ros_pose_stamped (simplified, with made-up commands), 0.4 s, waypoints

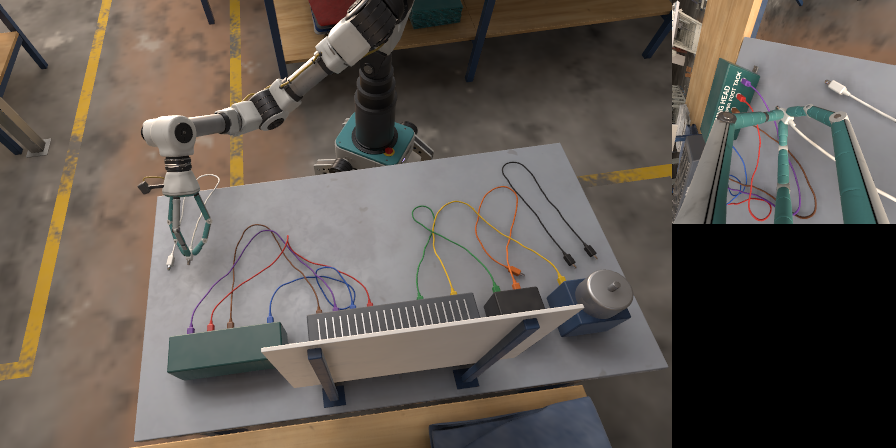R -84 -912 86, 34 -64 -69, -32 61 -73, 8, tips 0 -7 197, 11 4 199, -11 5 198. Base. Camera 505 -1121 1039, -27 40 -87, 88 47 -6
pose: {position: {x: -0.0842, y: -0.9117, z: 0.0856}, orientation: {x: -0.218, y: 0.892, z: -0.384, w: 0.095}}
gripper: {position: 0.0079}
thumb: {thumb_x: 0.0000, thumb_y: -0.0070, thumb_z: 0.1972}
index: {index_x: 0.0108, index_y: 0.0045, index_z: 0.1989}
middle: {middle_x: -0.0114, middle_y: 0.0048, middle_z: 0.1984}
base: {forward: 0.0000, left: 0.0000, turn_left: 0.000}

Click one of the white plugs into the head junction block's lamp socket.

pose: {position: {x: 0.0282, y: -0.9309, z: 0.1056}, orientation: {x: -0.246, y: 0.871, z: -0.409, w: 0.117}}
gripper: {position: 0.0099}
thumb: {thumb_x: 0.0000, thumb_y: 0.0041, thumb_z: 0.1931}
index: {index_x: -0.0143, index_y: -0.0055, index_z: 0.1867}
middle: {middle_x: 0.0137, middle_y: -0.0051, middle_z: 0.1874}
base: {forward: 0.0000, left: -0.0007, turn_left: 0.001}
